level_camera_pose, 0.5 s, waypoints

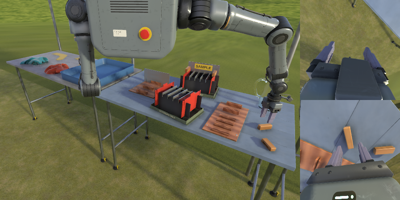R 691 620 917, -1 100 0, 15 0 -99, 50. L -414 549 1188, 0 100 0, 98 0 -17, 94. Base. Camera 1592, 0 48 88, 100 0 0
R673655479499600500515500401050 L397637547500600500598500483094 B500500500

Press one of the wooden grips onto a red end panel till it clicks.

R673658479500600499515499401050
